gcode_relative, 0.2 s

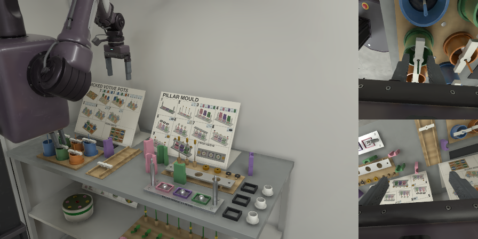R 472 86 421, 0 0 -100, 0 100 0, 110. L 309 368 84, 5 -26 -97, 98 20 0, 31. Base. Camera -325 -970 729, 69 63 -37, 67 -75 -3

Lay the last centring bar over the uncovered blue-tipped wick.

T2 G91 G1 X0.3 Y-0.5 Z21.5
